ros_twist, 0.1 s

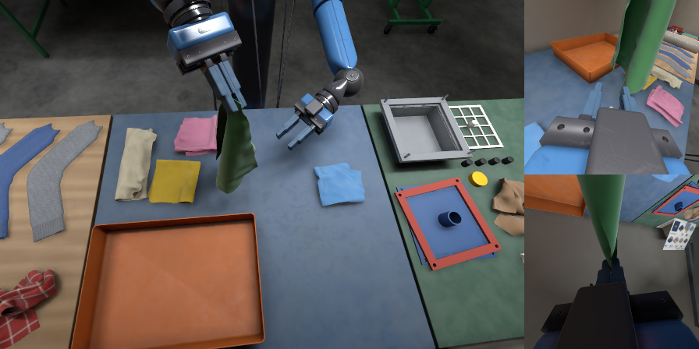R 484 -19 392, 68 47 -55, -61 79 -7, 6. L 414 103 175, 64 -72 -28, -75 -66 0, 34. Base. Camera 738 10 704, -39 5 -92, 0 100 6

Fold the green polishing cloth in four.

right_twist: {linear: {x: 0.000, y: 0.000, z: 0.000}, angular: {x: 0.00, y: 0.00, z: 0.00}}
right_gripper: {position: 0.005}
left_twist: {linear: {x: 0.062, y: -0.023, z: -0.029}, angular: {x: -0.07, y: -0.02, z: -0.38}}
left_gripper: {position: 0.030}
cmd_vel: {linear: {x: 0.000, y: 0.000}, angular: {z: 0.00}}
